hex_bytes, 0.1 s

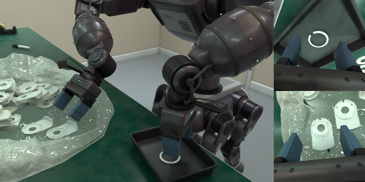R -205 373 653, -56 62 -55, -70 1 72, 78. L 95 380 508, 1 100 0, -49 0 -87, 68. Camera 1188, 0 43 90, 100 1 0

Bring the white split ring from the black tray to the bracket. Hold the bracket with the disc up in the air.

7A67FD8458008008002B97EC7F987880080080046D
